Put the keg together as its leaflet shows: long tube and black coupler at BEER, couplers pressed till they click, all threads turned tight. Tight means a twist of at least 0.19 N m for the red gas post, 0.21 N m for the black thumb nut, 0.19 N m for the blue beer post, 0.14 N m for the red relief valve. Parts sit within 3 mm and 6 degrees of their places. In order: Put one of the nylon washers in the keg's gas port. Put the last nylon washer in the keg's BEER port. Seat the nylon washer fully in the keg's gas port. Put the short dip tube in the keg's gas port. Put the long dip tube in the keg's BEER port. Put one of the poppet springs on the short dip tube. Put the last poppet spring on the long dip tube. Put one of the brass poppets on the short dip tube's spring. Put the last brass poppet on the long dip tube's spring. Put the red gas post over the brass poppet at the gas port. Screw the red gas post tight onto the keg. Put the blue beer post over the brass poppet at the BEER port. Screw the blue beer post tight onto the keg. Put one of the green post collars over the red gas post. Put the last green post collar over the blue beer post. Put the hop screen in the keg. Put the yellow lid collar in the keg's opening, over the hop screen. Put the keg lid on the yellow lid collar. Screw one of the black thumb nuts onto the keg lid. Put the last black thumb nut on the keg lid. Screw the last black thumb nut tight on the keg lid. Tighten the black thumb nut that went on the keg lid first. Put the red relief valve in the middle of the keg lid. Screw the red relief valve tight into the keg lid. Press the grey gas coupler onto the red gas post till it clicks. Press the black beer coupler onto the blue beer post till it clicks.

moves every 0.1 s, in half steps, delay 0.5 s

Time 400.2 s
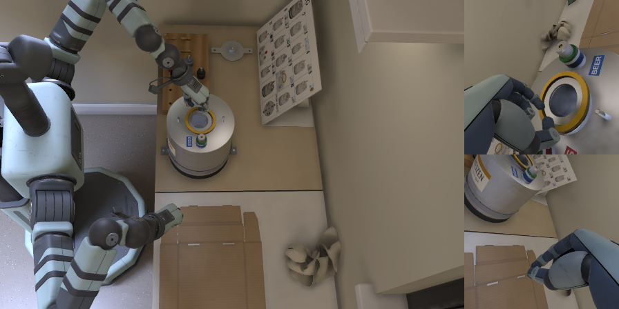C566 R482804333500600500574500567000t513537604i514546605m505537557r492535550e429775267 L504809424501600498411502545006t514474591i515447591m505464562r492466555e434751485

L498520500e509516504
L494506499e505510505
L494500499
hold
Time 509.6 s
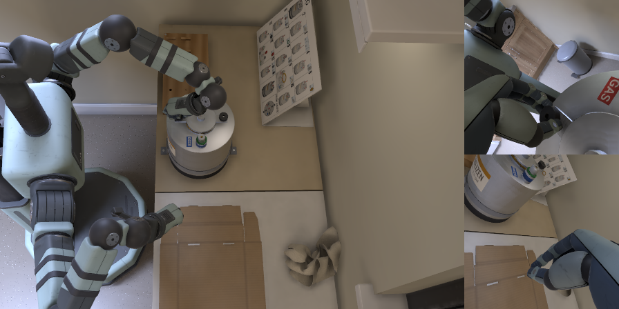C566 R483804333500600500574500567000t513537604i514546605m505537557r492535550e429775267 L487810416500600500598500482018t516476604i519446605m506445605r491464547e447743437

L496500501i498513495
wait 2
Lt496472487i497511496
L498496498t496486496i498505499m500509497
L498494498500498498500t500501500i501500500m500501500
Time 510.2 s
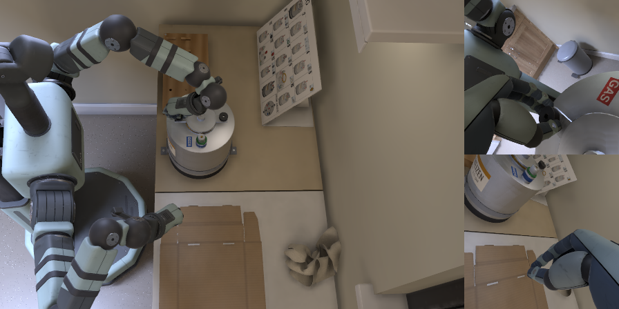C566 R483804333500600500574501567000t513537604i514546605m505537557r492535550e429775267 L487810417499600500598501483017t514476604i521447605m504445605r491464547e447743437

Li501500500m500499500
L498496498500494500500i500500499
L498496500500476500500t499500499i499500499m500499499
L498498500500454498500t499501499i499499499
L496500501500428498500t499505500i500496500m500495500r500500501
L496500501500408500500t499507501i499493501m501493500r500501504
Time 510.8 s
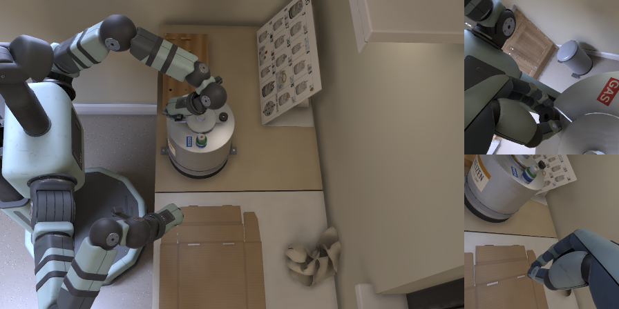C566 R482804333500600500574500567000t513537604i514546605m505537557r492535550e429775267 L487810417500600500599500483020t515477604i522446605m504444606r491464547e447743437

L496500501502398500500t499505501i498493501m501495500r501502505
L496500501502396498500t499502501i498496501m501499500r501502506
L496498501500396498500i499499500
L496498501500404498500t499500500r500501503
